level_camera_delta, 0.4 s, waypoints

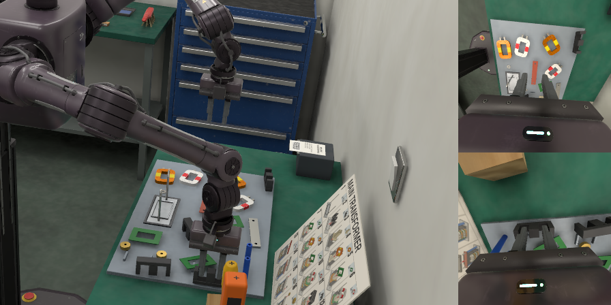R 67 930 1198, 0 100 0, -100 0 10, 30. L 54 742 1634, 0 100 0, 99 0 -11, 30. Base. Camera 975, 5 46 89, 99 -12 0

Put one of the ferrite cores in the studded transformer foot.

R500500500500500500481 L500500500
